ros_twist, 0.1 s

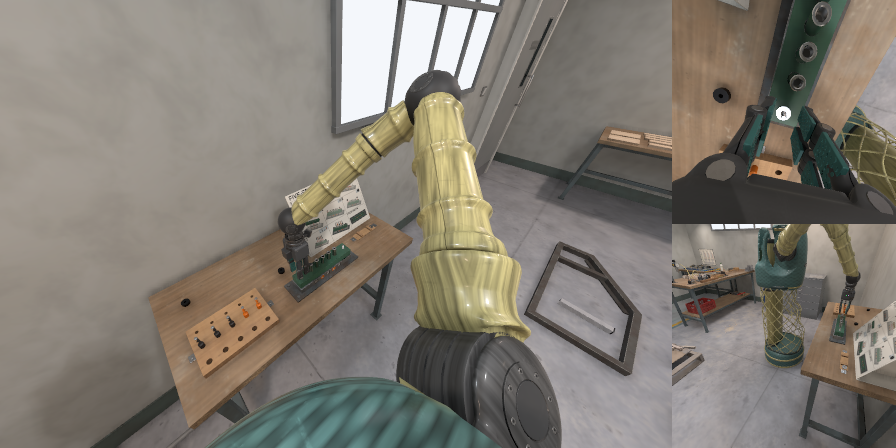R 611 -311 934, 0 0 -100, -100 -3 0, 32. Base. Camera 115 -57 1608, 57 -51 -64, -66 -75 0

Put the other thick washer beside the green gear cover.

twist: {linear: {x: 0.024, y: -0.162, z: 0.097}, angular: {x: 0.00, y: 0.00, z: 0.00}}
gripper: {position: 0.032}
cmd_vel: {linear: {x: 0.000, y: 0.000}, angular: {z: 0.00}}
